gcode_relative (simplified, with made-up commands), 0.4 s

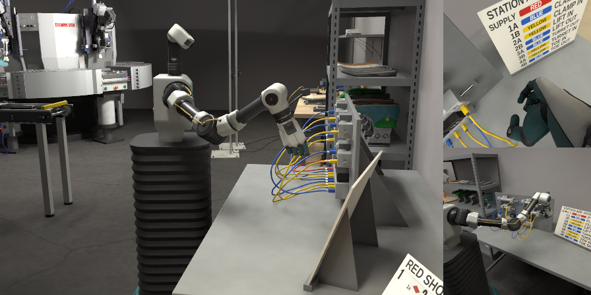R 498 -623 272, 37 57 -73, 23 -82 -52, 13, tips 17 27 106, 17 67 108, 7 43 74, -10 40 66, -21 39 59. Base. Camera 205 -2209 651, 0 97 -22, 100 -1 -1

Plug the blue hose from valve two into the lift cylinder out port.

G91 G1 X-34.8 Y-19.4 Z12.6 A-3.4 B-0.1 C4.7 S12.9
